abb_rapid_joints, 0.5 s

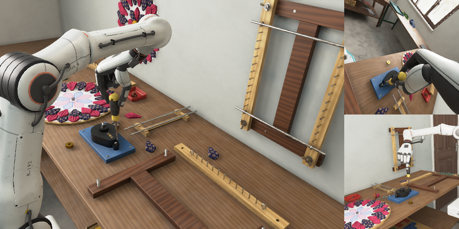R joints -17 10 84 1 114 -144, 475 265 1025, 6 6 -100, -52 85 3, 12, tips 22 43 176, 22 89 178, 9 64 89, -14 61 79, -31 59 73. Torso joints 335. Base. Camera 7 -564 1524, 57 65 -50, 77 -64 5
MoveAbsJ [-16.5,9.5,83.7,0.6,114.1,-144.3], vmax, fine, tool0;
g_MoveTo 12.2;
Set_thumb [21.7,42.7,176.3];
Set_index [22.4,88.8,178.2];
Set_middle [9.0,63.7,89.2];
Set_ring [-14.4,60.9,79.3];
Set_little [-31.0,59.1,72.6];
Set_torso [335.4];
Set_base [0.0,0.0,0.0];

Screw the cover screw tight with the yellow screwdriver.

MoveAbsJ [-16.6,9.5,83.0,0.2,114.9,-144.3], vmax, fine, tool0;
g_MoveTo 0.0;
Set_thumb [24.5,78.3,162.7];
Set_index [28.1,53.3,163.9];
Set_middle [8.9,63.0,89.9];
Set_ring [-14.9,60.8,79.1];
Set_little [-30.3,58.8,73.3];
